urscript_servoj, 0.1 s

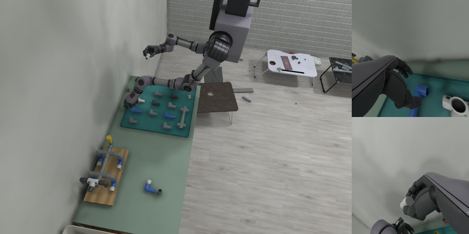R joints 8 -1 90 93 -53 -1, 533 -16 290, -1 100 6, 99 0 14, 20, tips 15 28 124, 22 63 126, 5 63 125, -12 43 56, -28 40 50. L joints 18 -5 62 -39 -60 65, 561 300 80, 0 0 -100, -64 -77 0, 62, tips 15 -8 124, 24 -85 126, 5 -85 125, -11 -40 66, -27 -38 59. Torso joints 586. Base. Camera 5 1230 1428, 13 -56 -82, -96 -27 3
servoj([0.1327, -0.0237, 1.5645, 1.6208, -0.9267, -0.0212]) # right
rq_move(201) # right
set_thumb([0.015, 0.028, 0.124]) # right
set_index([0.022, 0.063, 0.126]) # right
set_middle([0.005, 0.063, 0.125]) # right
set_ring([-0.012, 0.043, 0.056]) # right
set_little([-0.028, 0.040, 0.050]) # right
servoj([0.3139, -0.0885, 1.0855, -0.6731, -1.0514, 1.1269]) # left
rq_move(90) # left
set_thumb([0.015, -0.008, 0.124]) # left
set_index([0.024, -0.085, 0.126]) # left
set_middle([0.005, -0.085, 0.125]) # left
set_ring([-0.011, -0.040, 0.066]) # left
set_little([-0.027, -0.038, 0.059]) # left
set_torso([0.586])
set_base([0.000, 0.000, 0.0000])

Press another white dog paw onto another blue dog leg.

rq_move(241) # right
set_thumb([0.017, 0.047, 0.118]) # right
set_index([0.021, 0.053, 0.122]) # right
set_middle([0.005, 0.052, 0.121]) # right
set_ring([-0.012, 0.042, 0.056]) # right
set_little([-0.027, 0.040, 0.051]) # right
set_thumb([0.015, -0.007, 0.124]) # left
set_middle([0.005, -0.084, 0.125]) # left
set_base([0.000, 0.000, 0.0001])
